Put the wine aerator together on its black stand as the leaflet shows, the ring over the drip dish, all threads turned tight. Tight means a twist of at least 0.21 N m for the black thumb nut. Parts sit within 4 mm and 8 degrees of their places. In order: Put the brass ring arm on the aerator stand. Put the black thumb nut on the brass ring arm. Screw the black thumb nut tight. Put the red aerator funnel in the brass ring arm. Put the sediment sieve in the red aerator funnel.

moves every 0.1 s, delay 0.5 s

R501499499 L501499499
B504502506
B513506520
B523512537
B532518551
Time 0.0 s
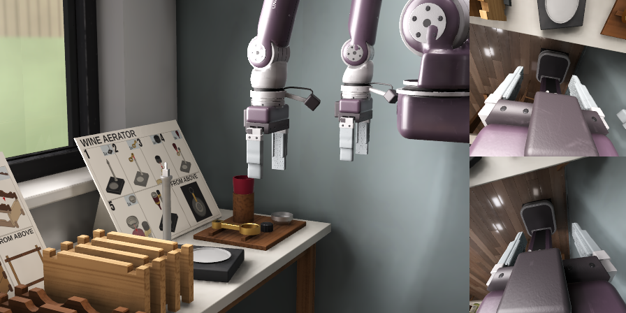C510 R568566627499600500548500588094e586441620 L517565575500600500548500588094e539444557

B537521559
B537521559
B532518552
B524513538
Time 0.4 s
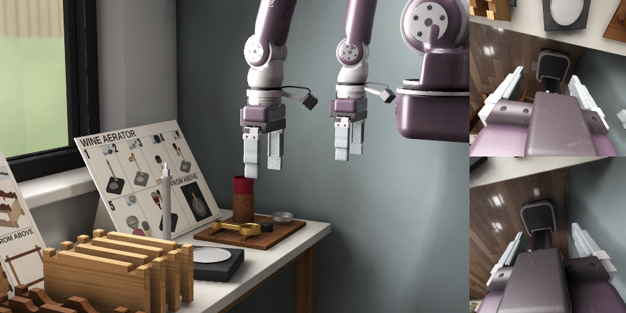C510 R560565625499600500543501590094e577441618 L511564569499600500542500591094e533444552

B512507520
hold
hold
hold
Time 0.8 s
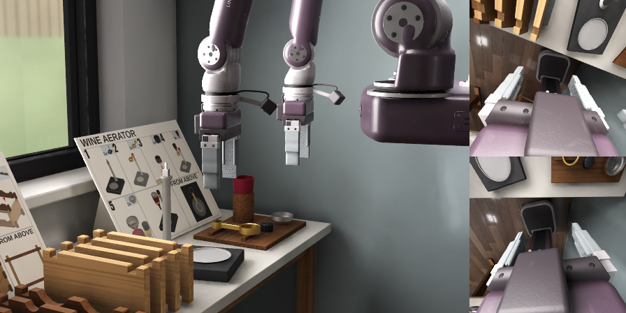C510 R529566612500600500527500596094e549441609 L490566549500600500527500596094e518444537

hold
hold
R499500499
hold
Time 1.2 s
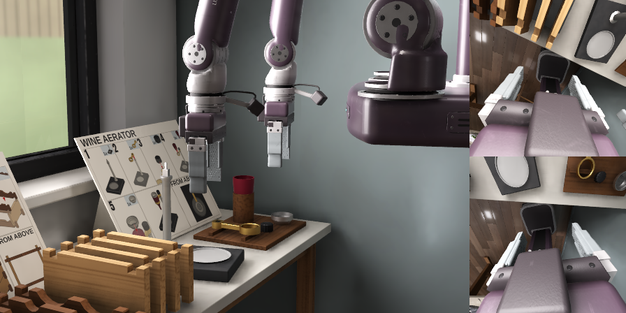C510 R526565609499600500524500597094e544441607 L489565545500600500523500597094e515444533

hold
hold
R494501511500502500494 L511499495
R486505523500503500485 L522499490
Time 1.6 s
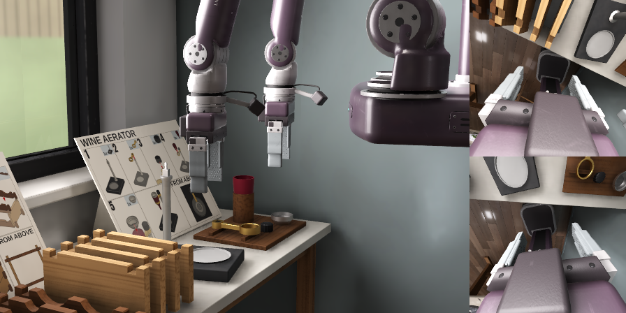C510 R524566609500600500524500597094e544442607 L488565545500600500523500597094e515444533

R481513532500504500500 L531499487
R479522536500505500490 L534499486
R480529536501506500500 L530500487
R480534534501506501491 L522500490
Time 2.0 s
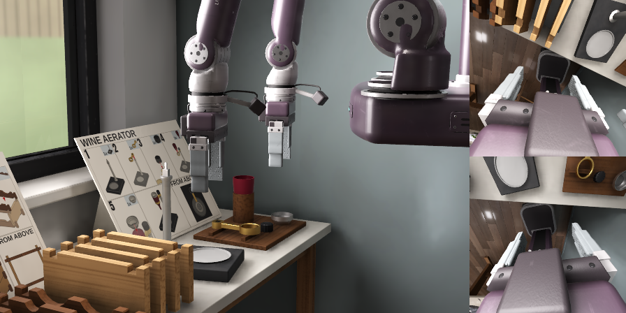C510 R524566611499600500525500597088e543442608 L490565544500600500523500597094e515444533

R481536533501506501500 L512499494
R481535533501506501490 L504499498
R481534533501506501500
R480533533501506500492
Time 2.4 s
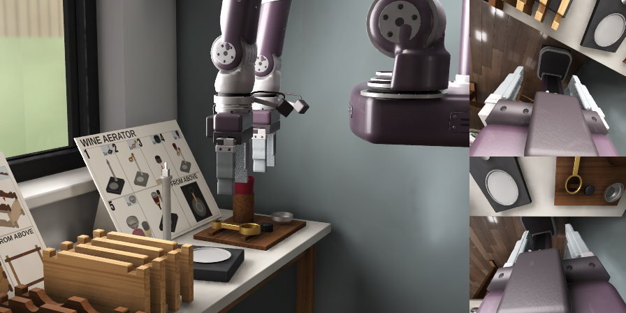C510 R515575625500600499532501595069e536452619 L503565539499600500523500597094e520440531

R481531532501506500500
R483527530501505501500
R486521526501503501500
R489516520501502501500
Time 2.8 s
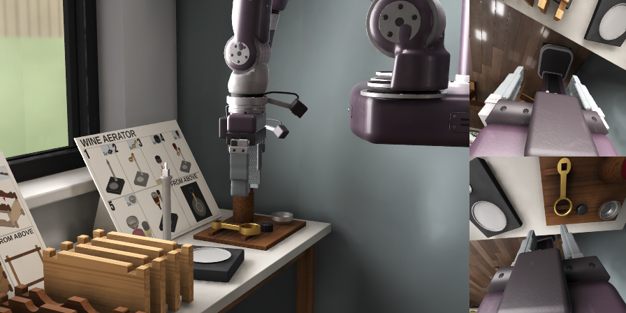C510 R506590640500600499540501592050e529468630 L505565537500600500523500597094e521440530

R494508511
R498502503501500501497
R500499500501500501497
hold
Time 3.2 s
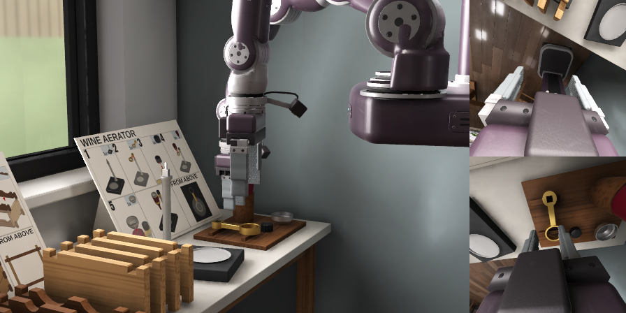C510 R499603653501600499546500589042e526483638 L506565537500600500523500597094e521440530

hold
hold
hold
hold
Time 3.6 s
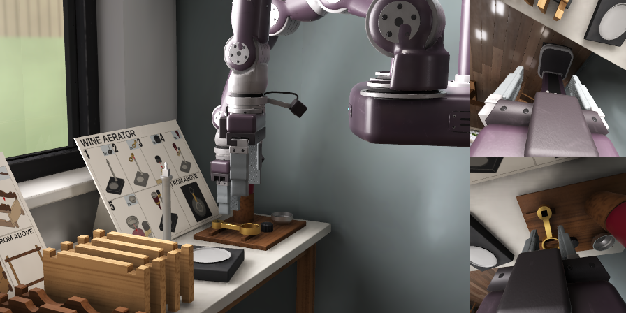C510 R497605656500600500547500588039e526487639 L506565537500600500523500597094e521440531

R501498498 L502499498
hold
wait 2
R501507499
R502515499
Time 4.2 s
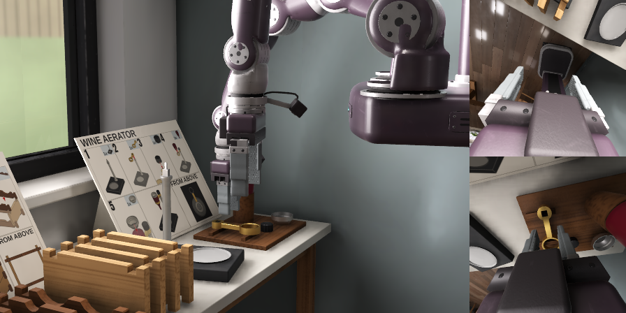C510 R497605656500600500547500588039e526486639 L506565537500600500523500597094e521440530

R503518499
R502517499
R501514499
R500511499
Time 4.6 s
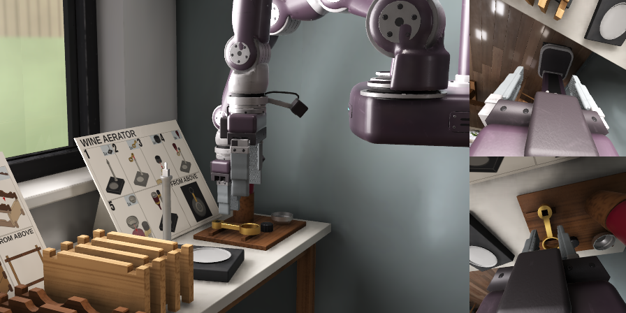C510 R497606656500600500547500588039e525487639 L506565537500600500523500597094e521440530

R501506499
hold
hold
R500498499500500500461
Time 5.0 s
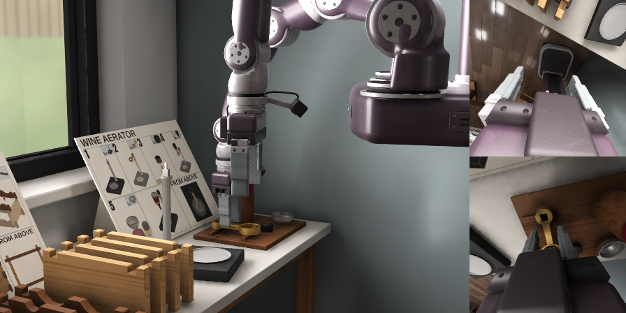C510 R498614655500600500547500588039e525495639 L506565537500600500523500597094e521440530

hold
hold
R501499500
hold
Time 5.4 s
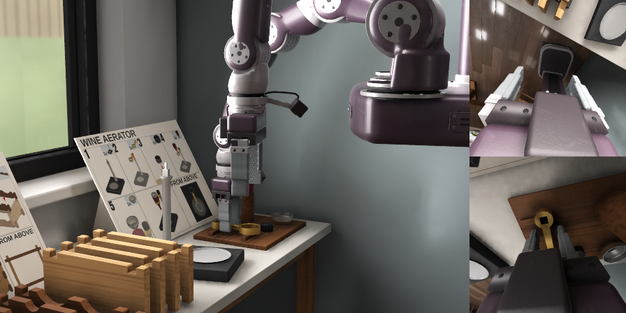C510 R498616655500600500547500588039e525496639 L506565537500600500523500597094e521440530

hold
R500489499
R499478496500499500500
R495469488500497500500
R491464479500496500500
R487461472500495500500
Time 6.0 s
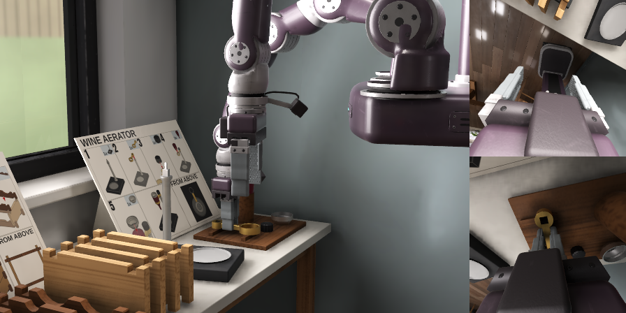C510 R498615655500600500547500588013e525496639 L506565537500600500523500597094e521440530

R485460468500494499500
R484461466500494499500
R484461466499494500500
R484462465499494500500
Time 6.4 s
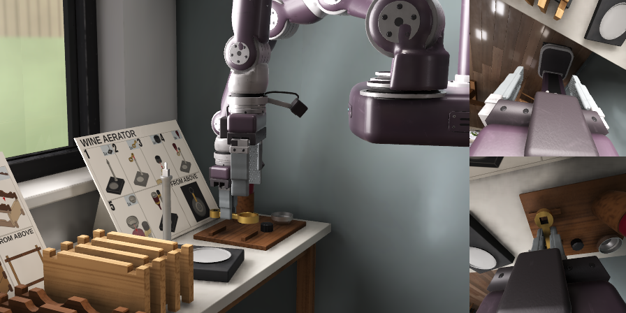C510 R495604651499600500544500590013e524485635 L506565537500600500523500597094e521440530

R484462465499494500500
R483462465499494499500
R483463465500494499500
R484466467500495500500
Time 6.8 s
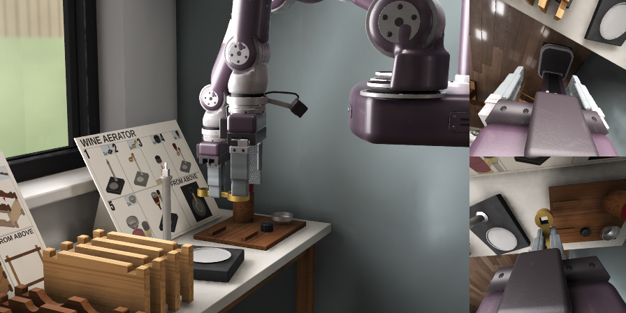C510 R488587637500600501536499593013e523471624 L506565537500600500523500597094e521440530

R487470471499495500500
R489475477 L501499500
R492482483
R496489490
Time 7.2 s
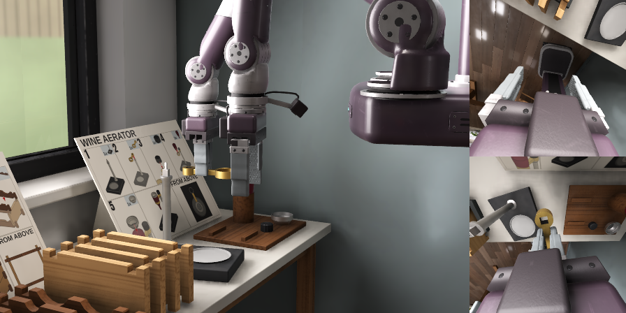C510 R481572622500600501528499596013e524460614 L506565537500600500523500597094e521440530

hold
hold
hold
hold
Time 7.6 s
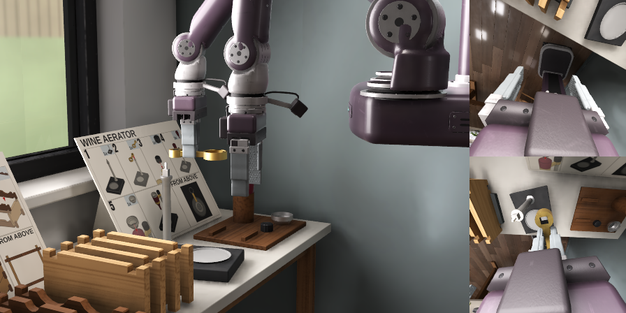C510 R476561612500600500523500597013e525455607 L506565537500600500523500597094e521440530

hold
hold
R502499500
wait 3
R499498491
R497499482
R496500477501499500500
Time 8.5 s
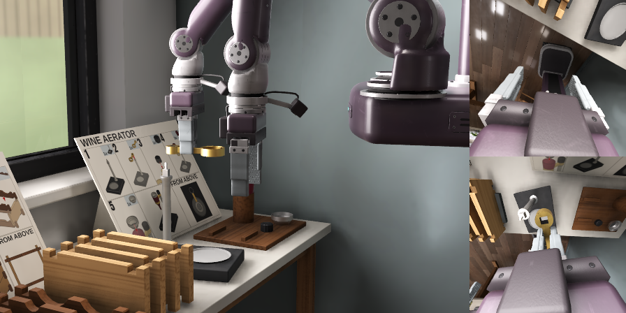C510 R475561611500600500523500597013e525455607 L506565537500600500523500597094e521440530

R496502477
R497506482
R498511488
R499512493
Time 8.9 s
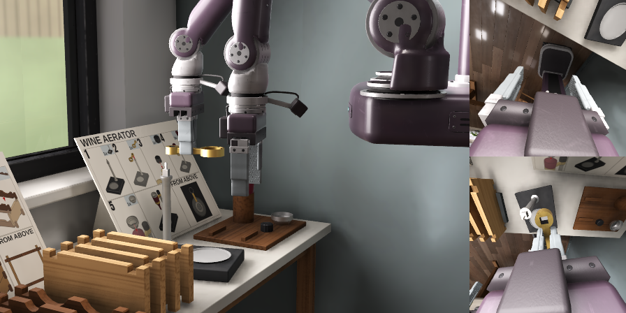C510 R475561607500600500524500597013e524455605 L506565537500600500523500597094e521440530

R501511498
R501508500
R501508500
R501508500
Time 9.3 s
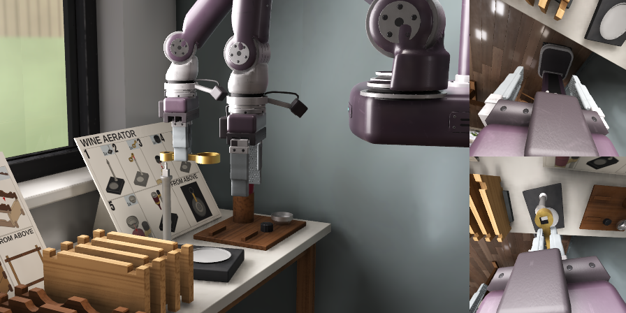C510 R473564599500600501523499597013e522459600 L506565537500600500523500597094e521440530

R501507500
R501504501
hold
R501500500
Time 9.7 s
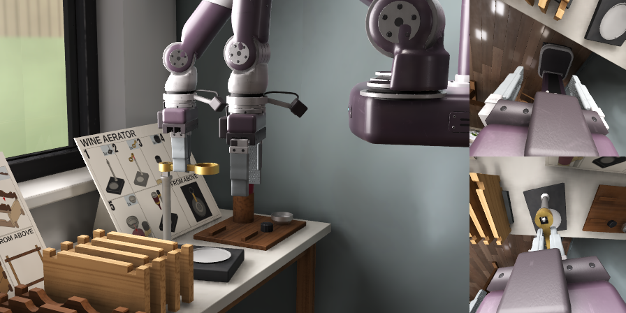C510 R472569599500600500523500597013e521462600 L506565537500600500523500597094e521440530

hold
R501501500500500500523
hold
hold
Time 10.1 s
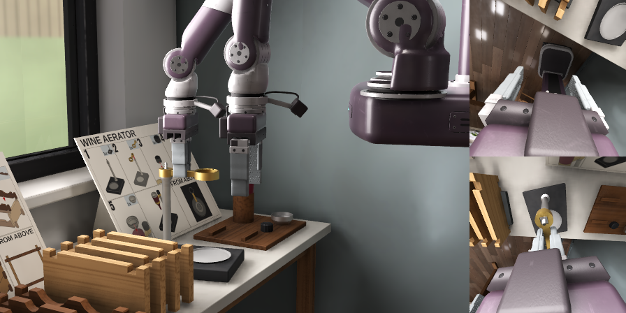C510 R472571599500600500523500597013e520463600 L506565537500600500523500597094e521440530

hold
R502497500
R502488500
R502480501
R505479505
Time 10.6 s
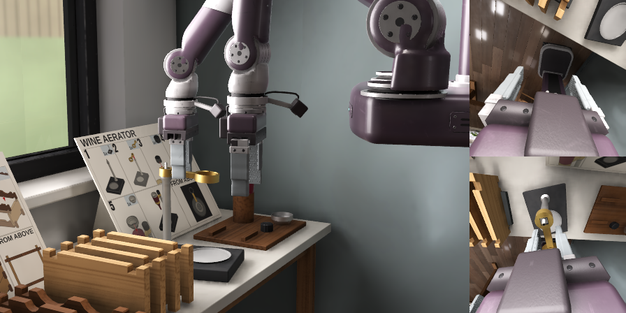C510 R472571599500600500523500597036e520464600 L506565537500600500523500597094e521440530

R509483511500501500500
R518488522500502500500
R526493533500502499503
R530499539500503499500
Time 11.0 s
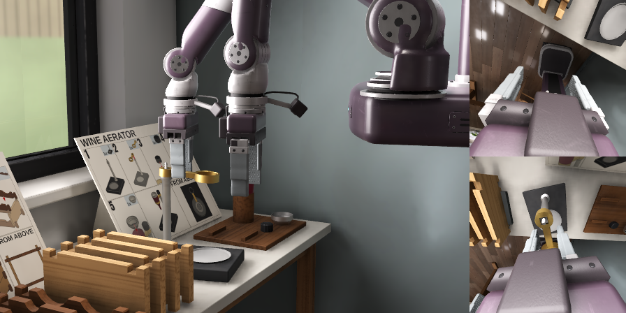C510 R472568599500600500523500597036e522460600 L506565537500600500523500597094e521440530

R532504540500503500500
R532509539500503500500
R532513538
R531518538501502499500
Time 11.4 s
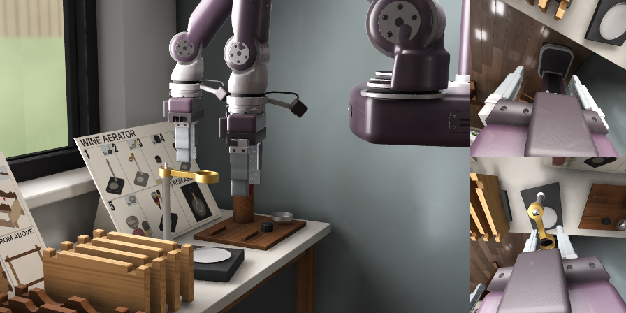C510 R478562606499600500524500597036e527453605 L506565537500600500523500597094e521440530

R530521537501503500500
R528525535500503500500
R527528533500503500503
R526531532501503500500
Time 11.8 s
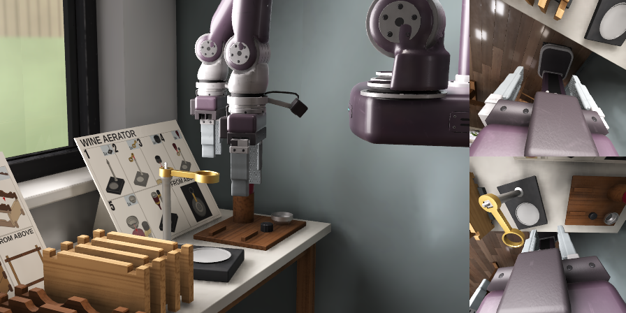C510 R491565623499600499529501596039e531451616 L506565537500600500523500597094e521440530

R525534530501503500500
R523537528501503500500
R521538526501503500500
R519538522501502500500
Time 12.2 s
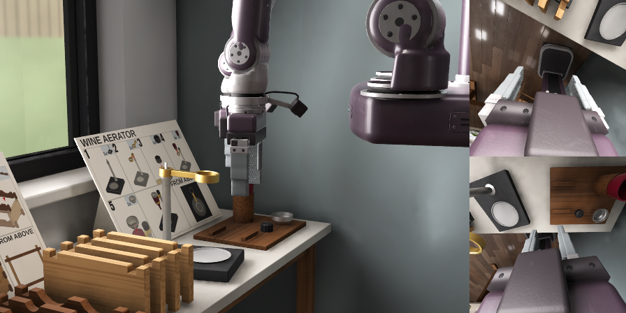C510 R504575639500600499532501595040e533457628 L506565537500600500523500597094e521440530

R517537519501502500500
R514532515
R510525511
R506514505
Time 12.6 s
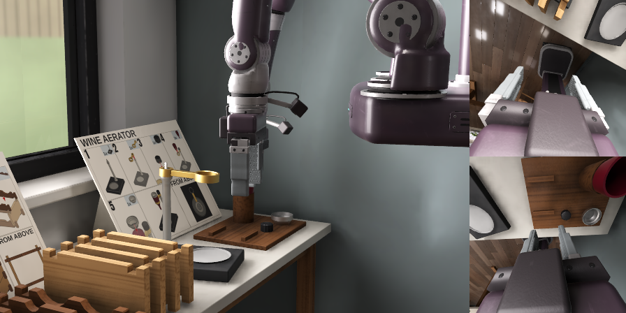C510 R514590652500600499536501593042e534470640 L506565537500600500523500597094e521440530

R502504501
hold
hold
hold
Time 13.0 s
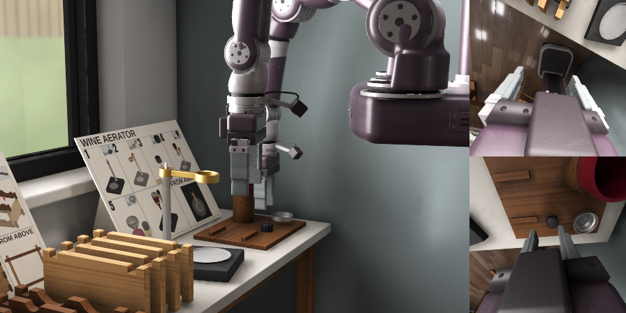C510 R520605660500600499538501592042e536483647 L506565537500600500523500597094e521440530

hold
hold
R500499499
hold
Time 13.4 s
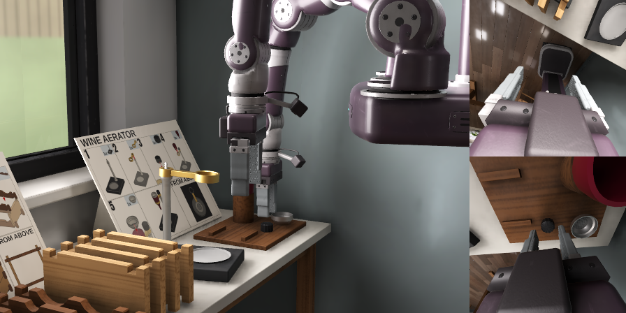C510 R521608661500600500538500592042e536484648 L506565537500600500523500597094e521440530

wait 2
R501506499
R501514500
R501516500
R501515499
R501512499
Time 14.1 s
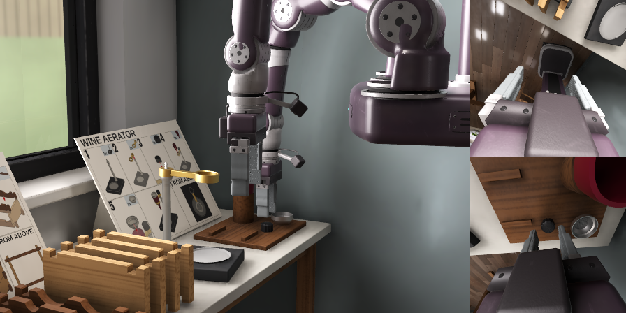C510 R520608661500600500538500592042e536484647 L506565537500600500523500597094e521440530

R501509499
R500505500
hold
hold
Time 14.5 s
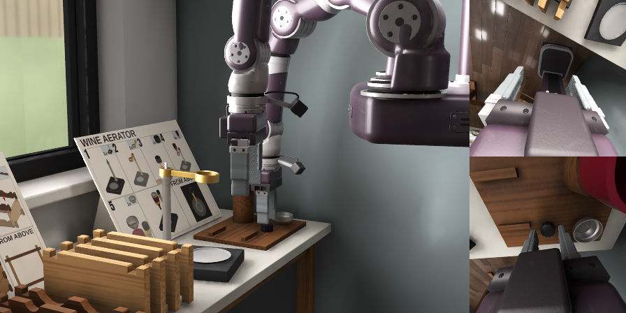C510 R521614661500600500538500592042e535490648 L506565537500600500523500597094e521440530

R501498499500501500460
R501498499500501500460
R500499499501500500469
hold
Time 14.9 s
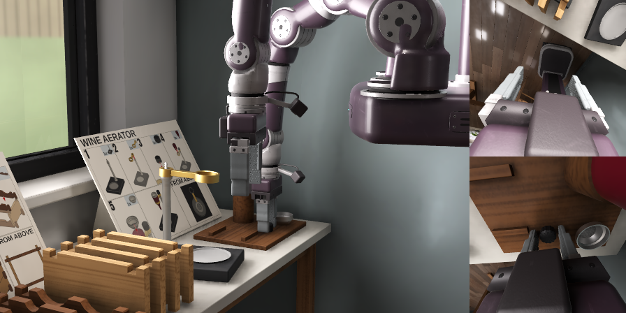C510 R521618661500600500538500592042e535493648 L506565537500600500523500597094e521440530

R501499499
hold
hold
hold
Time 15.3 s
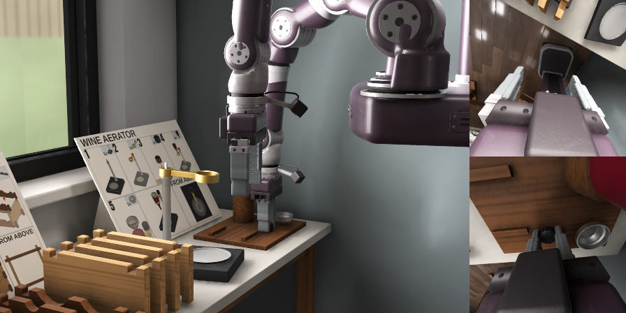C510 R521617661500600500539500592030e535493648 L506565537500600500523500597094e521440530

R500485500
R500471499500498500500
R500459497499486500500
R498452495499472500500
R492451490499460500500
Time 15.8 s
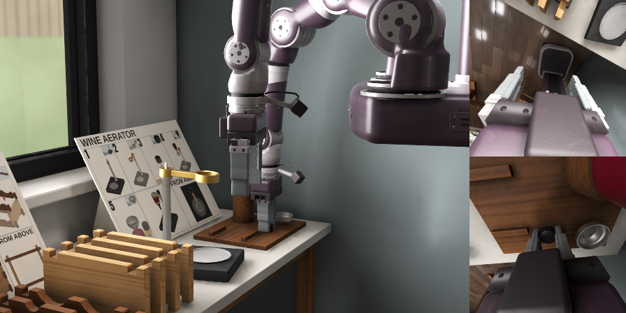C510 R521617661500600500539499592030e535493648 L506565537500600500523500597094e521440530

R486453484500452499500
R481457478500449499500
R478461474499449499500
R475465471499449500500
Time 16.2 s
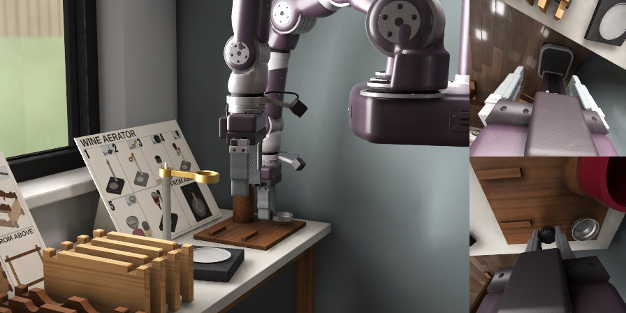C510 R520604660499600500525500597030e536478646 L506565537500600500523500597094e521440530

R472469469499449500500
R470472467499449500500
R469475466499449500500
R469478465499449500500
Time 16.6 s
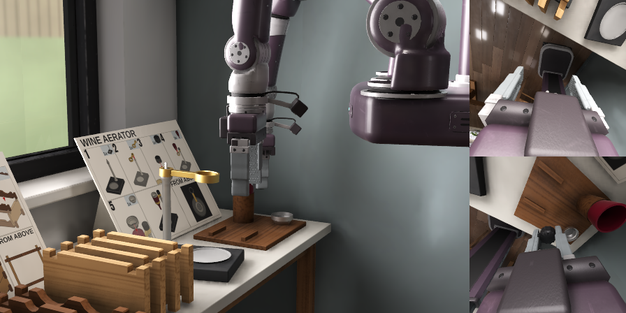C510 R513585653500600501456499590030e535462636 L506565537500600500523500597094e521440530

R468480464499449500500
R467481463499449500500
R467483463499449500500
R467484463499449500500
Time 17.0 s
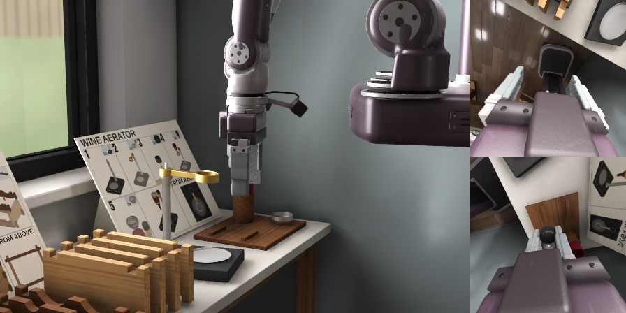C510 R501572640500600501406500535030e532454624 L506565537500600500523500597094e521440530

R466486462499449500500
R467487463499451500500
R469489465499455501500
R473491469499469501500
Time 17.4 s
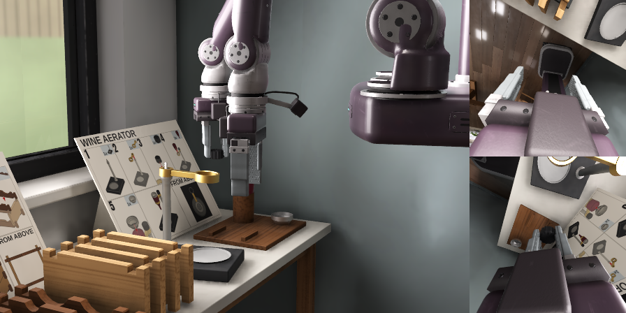C510 R486564625500600501408501461030e528453614 L506565537500600500523500597094e521440530

R478493475499483501500
R488495486499493500500
R497498495
R501499499
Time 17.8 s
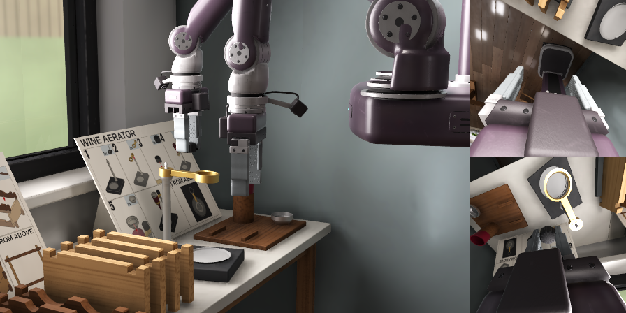C510 R472558609501600501458501409030e523456604 L506565537500600500523500597094e521440530

hold
hold
hold
hold
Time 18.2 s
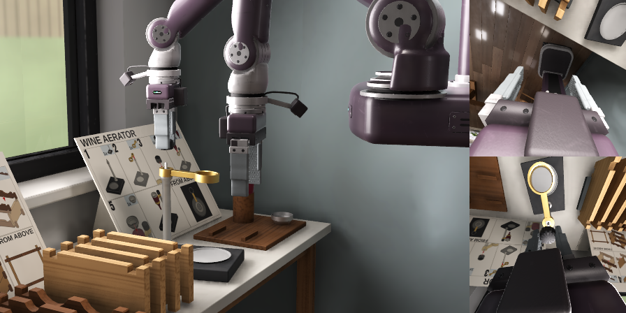C510 R464556601501600500480500402030e520459601 L506565537500600500523500597094e521440530

R501499501
hold
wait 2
R502507500
R502514500
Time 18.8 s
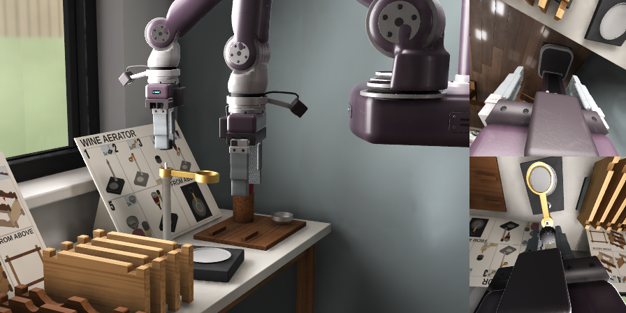C510 R464556601501600500480500402030e520459601 L506565537500600500523500597094e521440530

R502516500
R501513500
R501510500
R502508500
R502507499
